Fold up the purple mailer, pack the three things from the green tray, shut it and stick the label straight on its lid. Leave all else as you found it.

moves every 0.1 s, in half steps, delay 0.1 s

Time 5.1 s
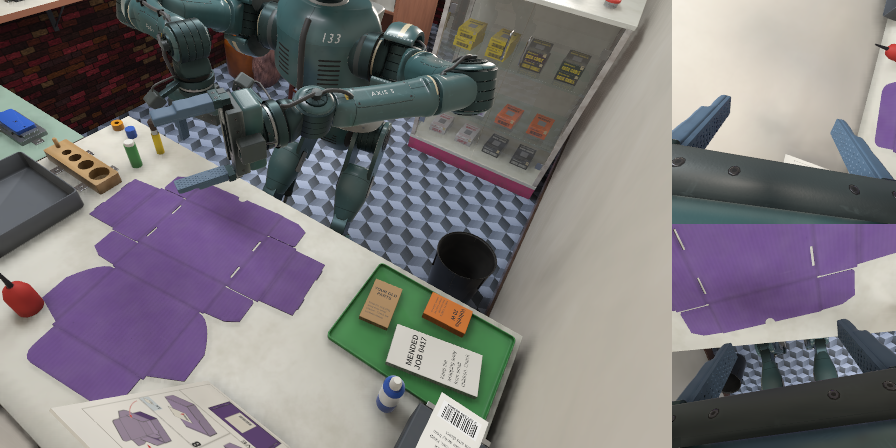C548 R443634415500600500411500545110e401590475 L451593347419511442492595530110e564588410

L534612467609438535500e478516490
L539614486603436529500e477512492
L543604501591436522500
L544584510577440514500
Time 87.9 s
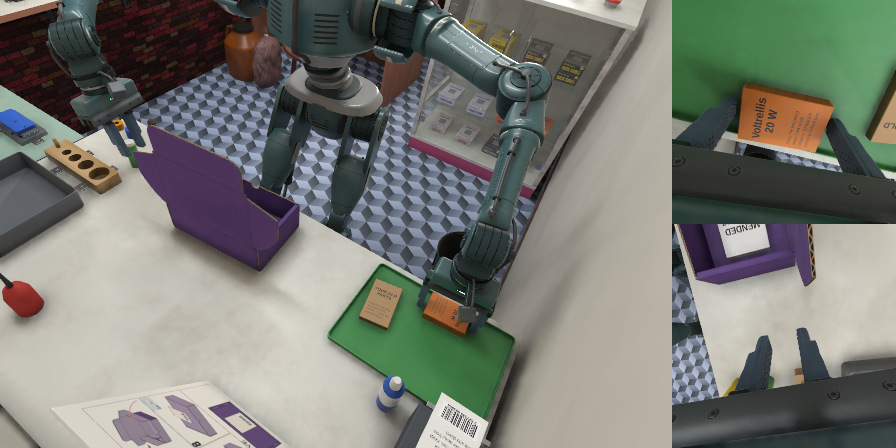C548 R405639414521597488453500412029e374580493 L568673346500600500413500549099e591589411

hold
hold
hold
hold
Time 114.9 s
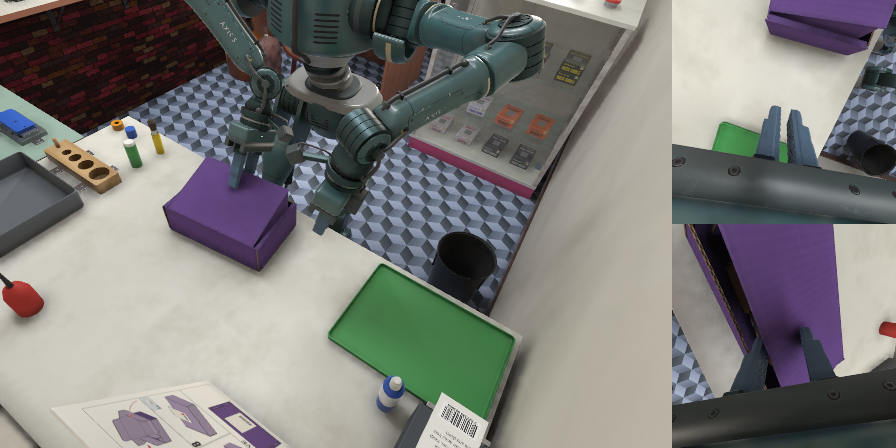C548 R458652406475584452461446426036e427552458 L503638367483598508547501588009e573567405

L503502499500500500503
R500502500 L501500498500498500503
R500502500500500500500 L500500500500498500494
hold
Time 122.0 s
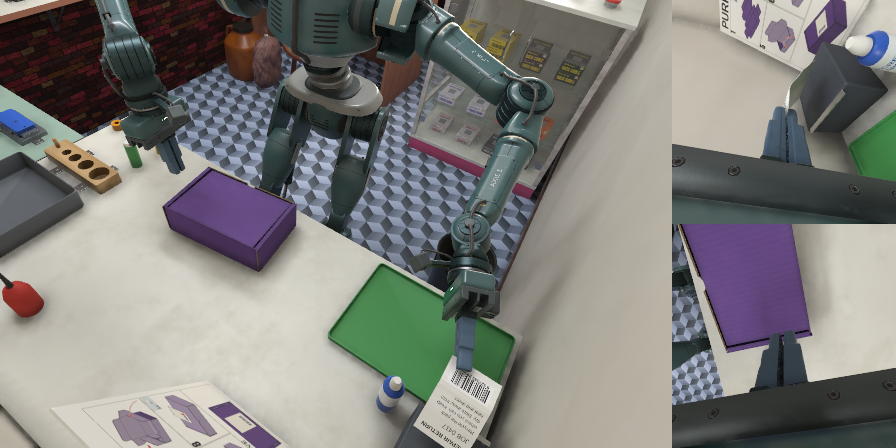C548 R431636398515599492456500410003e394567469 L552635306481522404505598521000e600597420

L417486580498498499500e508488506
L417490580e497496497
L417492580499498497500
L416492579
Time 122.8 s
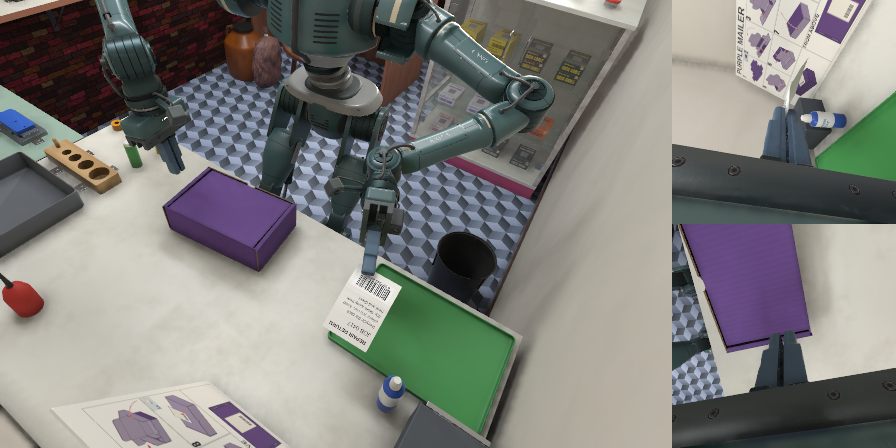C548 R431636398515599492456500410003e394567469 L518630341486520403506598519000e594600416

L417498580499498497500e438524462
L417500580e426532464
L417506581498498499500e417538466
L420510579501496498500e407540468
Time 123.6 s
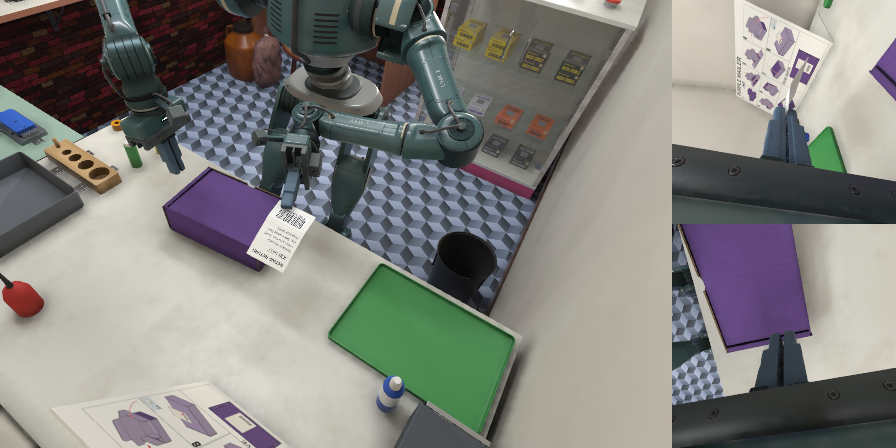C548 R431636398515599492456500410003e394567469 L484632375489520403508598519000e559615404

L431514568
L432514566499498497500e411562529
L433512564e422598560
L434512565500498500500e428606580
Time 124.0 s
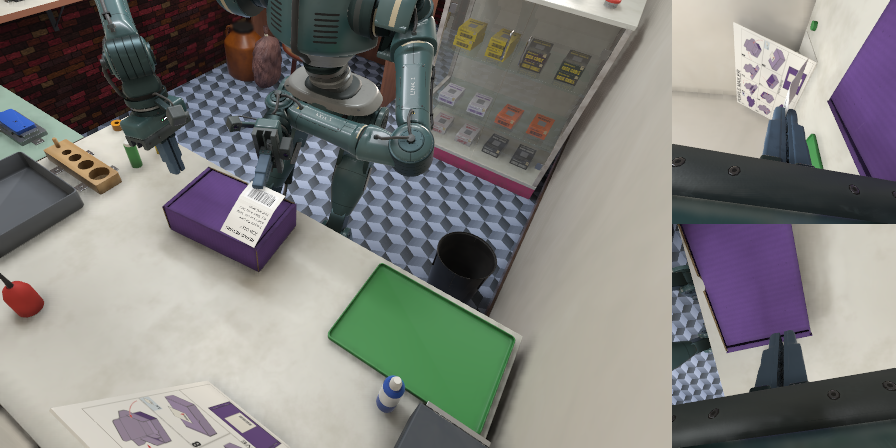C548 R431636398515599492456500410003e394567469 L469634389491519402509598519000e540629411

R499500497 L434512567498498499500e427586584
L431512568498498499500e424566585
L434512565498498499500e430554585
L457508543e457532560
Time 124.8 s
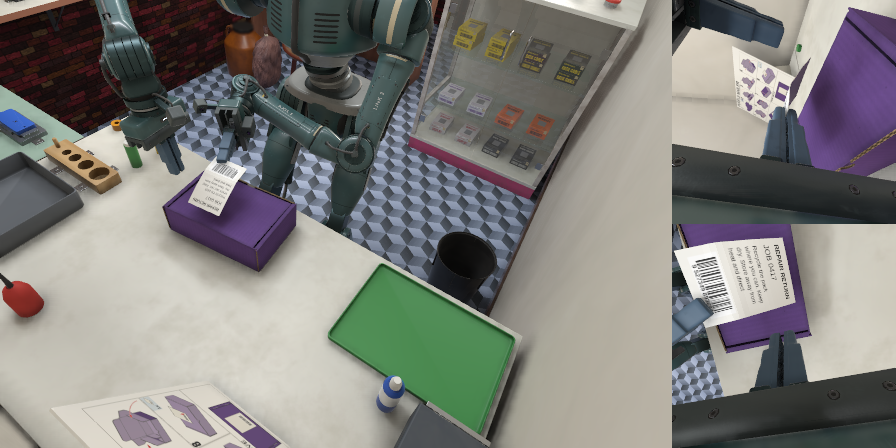C548 R431636397515599492456500410003e394567469 L452638407493519402509598518000e523645432

hold
R517508490 L500518500e506514516
R532518481 L499536502e513526530
R540524478 L502540505498500499500e516530538
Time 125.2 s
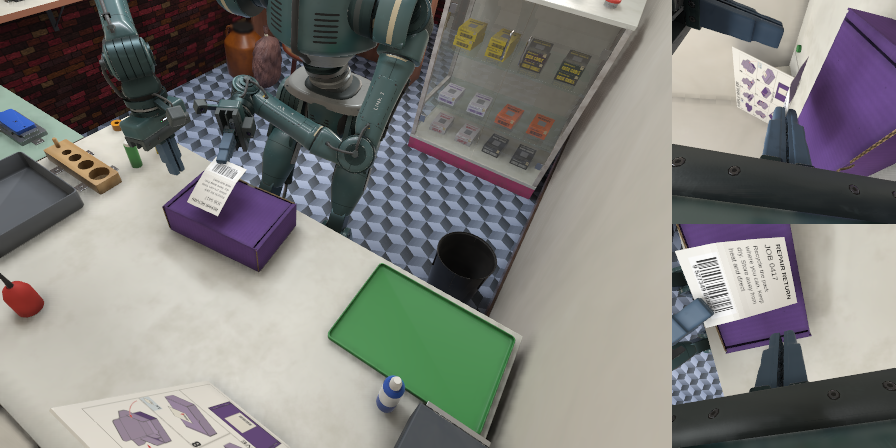C548 R433637396515599492456500410003e397568467 L451640407493519402509598518000e524648435

R536526477 L503532508497500501500e516528538
R536528478 L505528509495500502500e517524531
R533530479 L505526509495500502500e516518524
R527534483 L504524506495500502500e515514522
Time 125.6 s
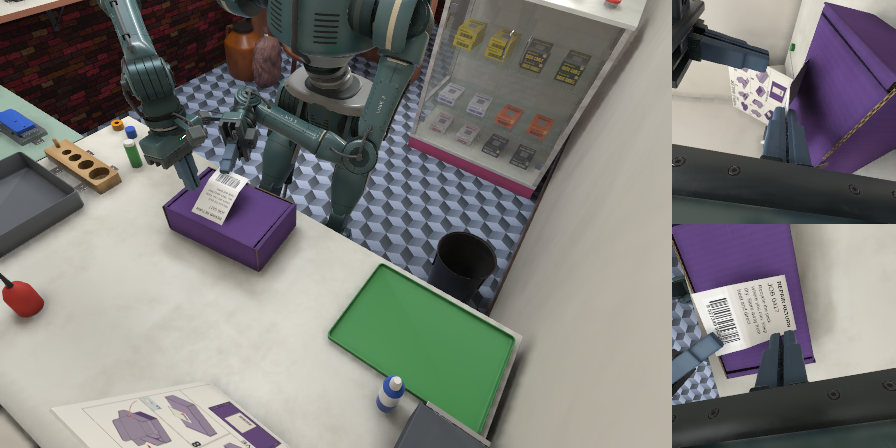C548 R441643391515599492456500410003e404572461 L452647409493516402508598516000e527653442

R521540487 L502522505495500502500e513512521
R517544490 L502522505494500504500e511512520
R515544491 L502522505495500502500e511512520
R507536494 L503512503497502501500
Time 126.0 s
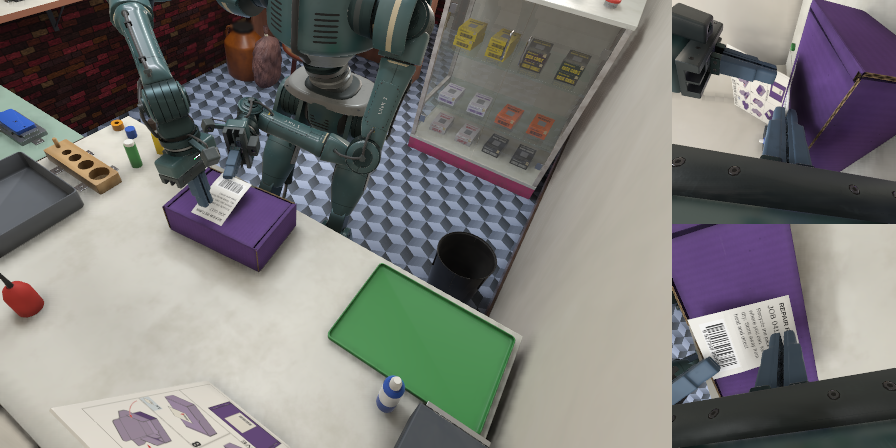C548 R446652389515599492456500410003e408577458 L453652410493512401506599512000e529656446

R503524499
R500518500
R500516500
R500514500
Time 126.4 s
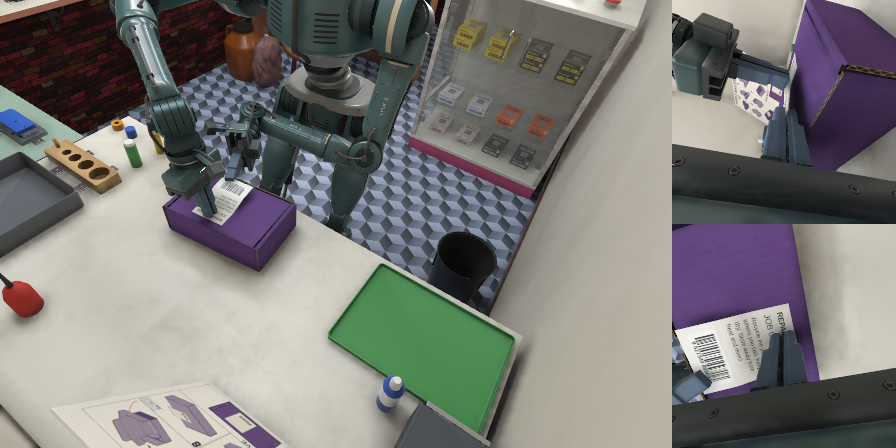C548 R446656388515599492456500410003e408580457 L453653410492511401506599511000e530656446

R500514500501500498500
hold
hold
L499496502500498500510
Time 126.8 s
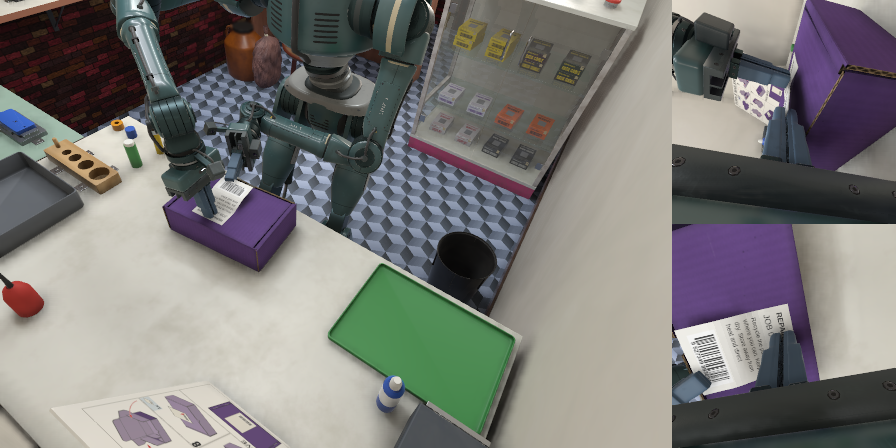C548 R446656388516598492455500410002e408580457 L453653410492511401506599511000e530656446

L499492502500498500514e497504512
L498492499e499506513
L499498502e502504512
L500498524e502512531
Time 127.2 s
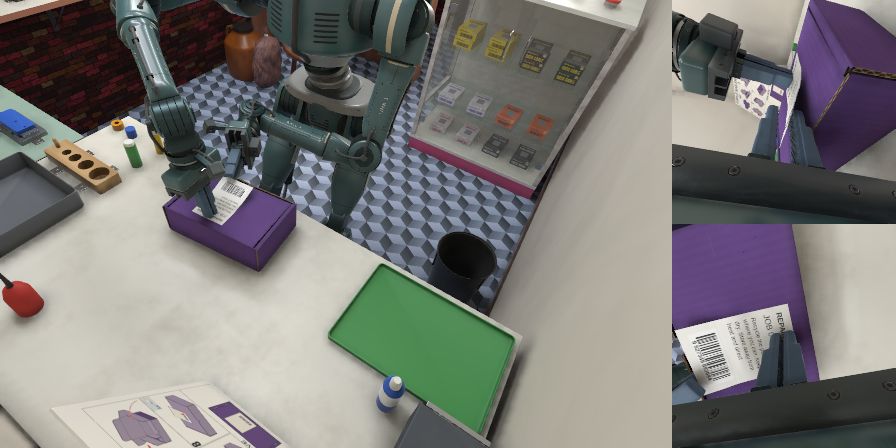C548 R446656388516598492455500411002e408580457 L453652411493511401505599511014e530657449

L503496547e503518554
L511500550503500499500e507514540
L517508540503500497500e512508518
L526524516506500496500e525508509
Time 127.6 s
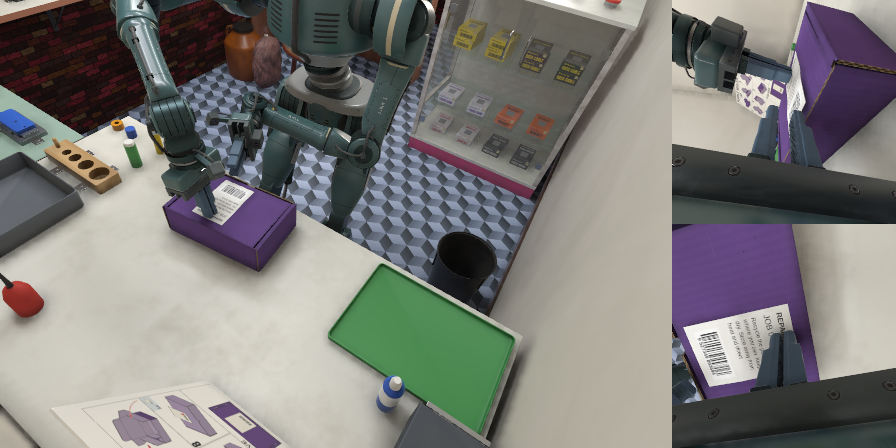C548 R446656388516598492455500411002e408580457 L455651420492513401506599512014e531659456

L530536491509500495500e536510512
L527538479508500497500e535508511
R501514503 L519532478508500497500e526506511
R508514521 L508518486e513504510
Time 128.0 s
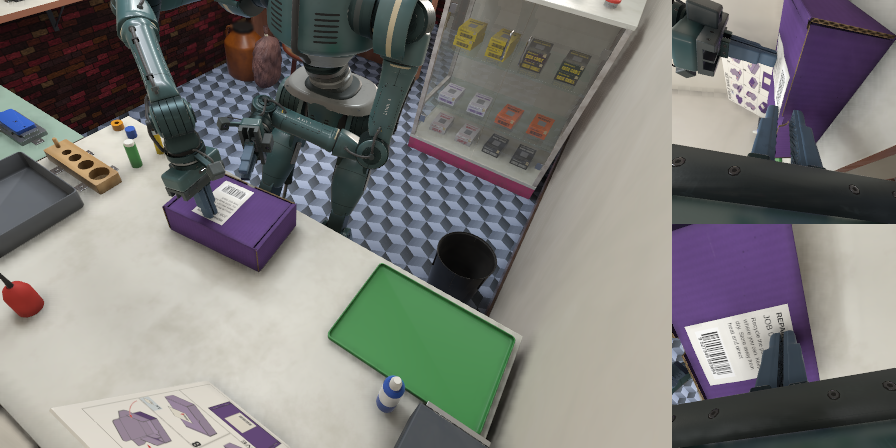C548 R446656388515598492455500411002e408580458 L460658419493518402509598517014e538661459

R519514541 L502506494
R527516558e481478514
R529516558e484480513 L499500497
R530516561
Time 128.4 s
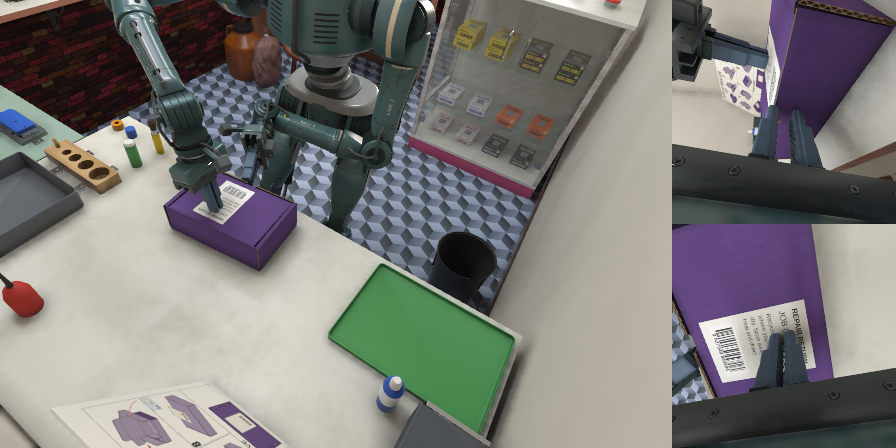C548 R449656395515598490455498411004e404575460 L461659418493519402509598519014e538661459

R530516561
R529516558
R526516555
R519516541
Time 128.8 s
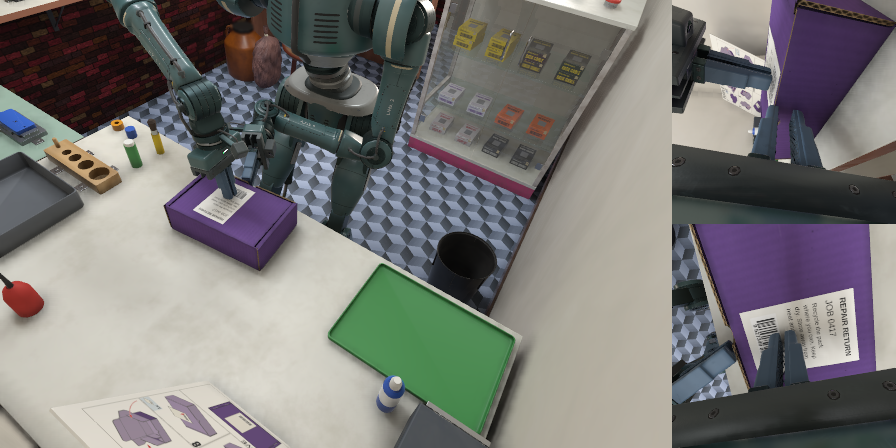C548 R455657406515598490455498411004e401572463 L461659418493519402509598519014e538661459

hold
hold
hold
R493474510504500500511e494480508 L524484500500500500511e518498484
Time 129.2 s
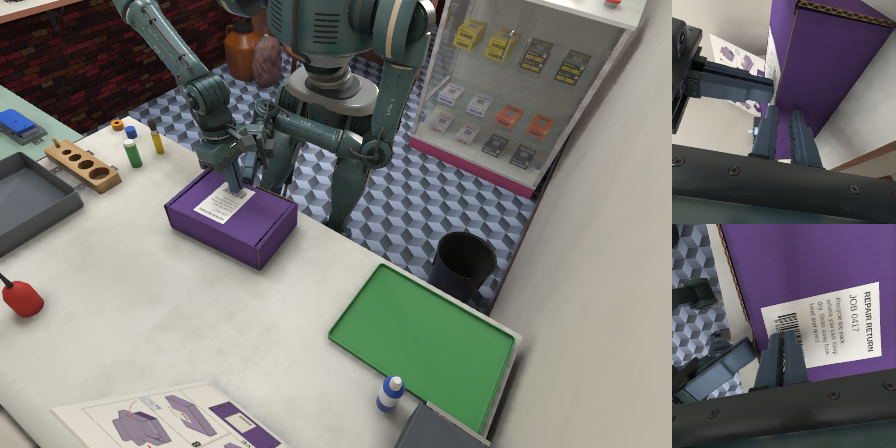C548 R456657409515598490455498411004e401571463 L461659418493519402509598519014e538661459

R481436514504500500530e483460523 L551466503500500500526e540498478
R457416509e465456539 L565452500e552500492
R433426514501500498538e452466549 L567448492500500500530e553500503
R421434516 L566446483e553498503
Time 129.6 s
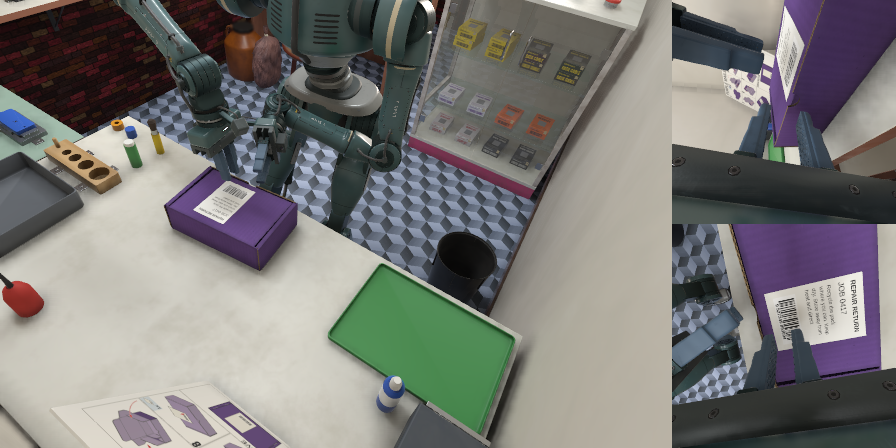C548 R450645411515599492455500411027e395563470 L472652417492520402509598519038e548661457

R419434515500500500539 L568446479498498499527e552496501
R421436516 L568446479e549496504
R426440516 L562450483e544496510
R452464510 L539468491e528498512
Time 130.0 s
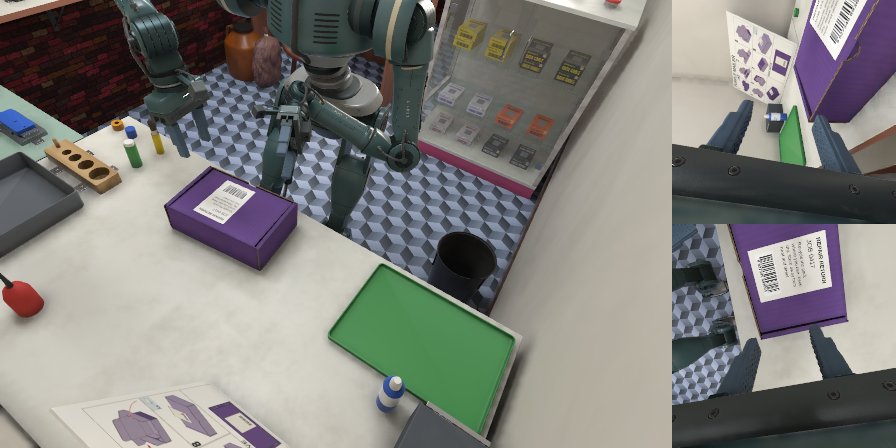C548 R433631415516598492455500411063e386559483 L486640413493519402509598519070e559661458

R483486504
hold
hold
R500502500 L500500500
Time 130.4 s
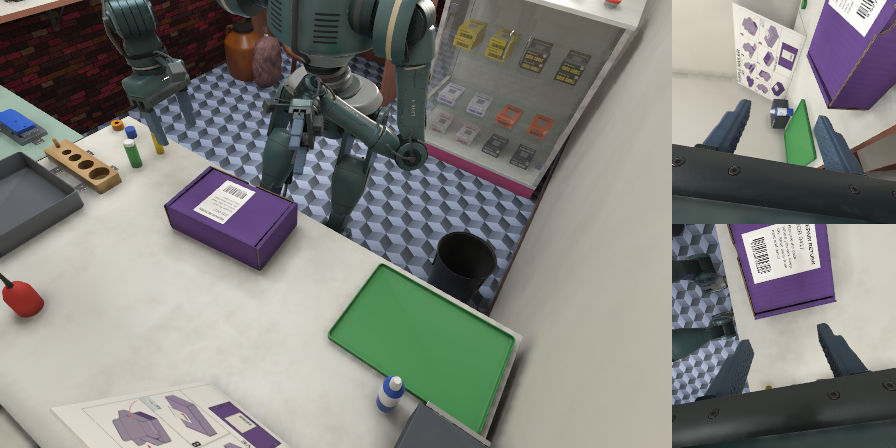C548 R429627415516598492455500411070e385558484 L489638412493519402509598519070e560660459

hold
hold
hold
hold
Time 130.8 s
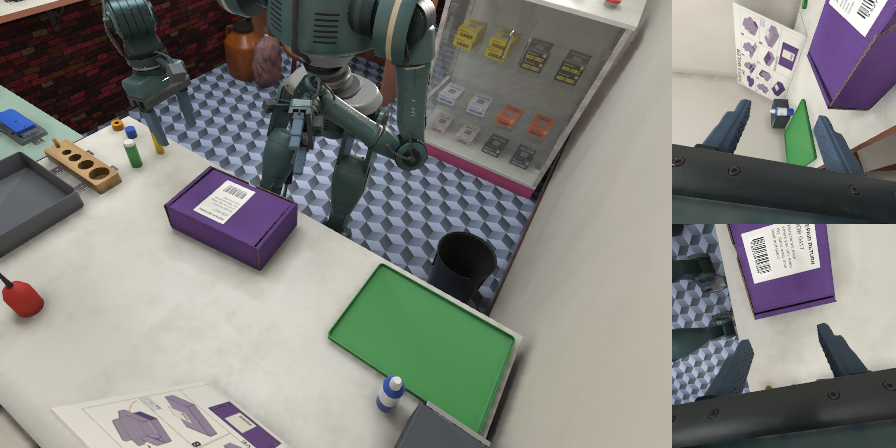C548 R429627415516598492455500411070e385558484 L489638412493519402509598518070e560660459

hold
hold
hold
hold
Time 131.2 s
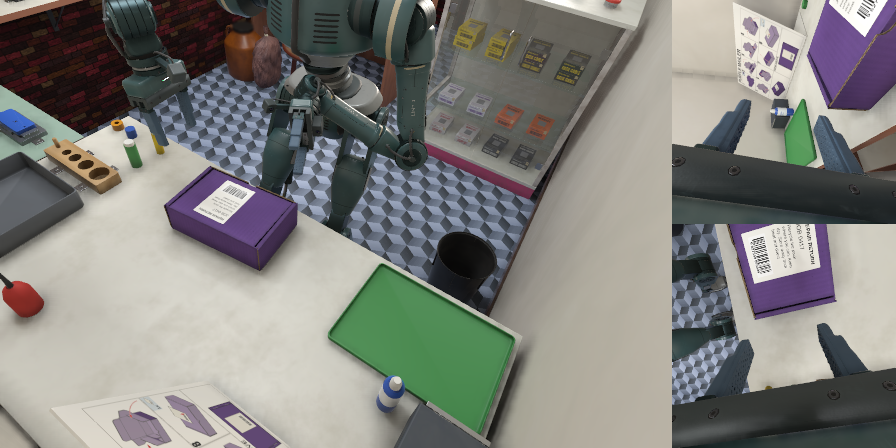C548 R429628415516598492455500411070e385558484 L489638412493519402509598518070e560660459

done
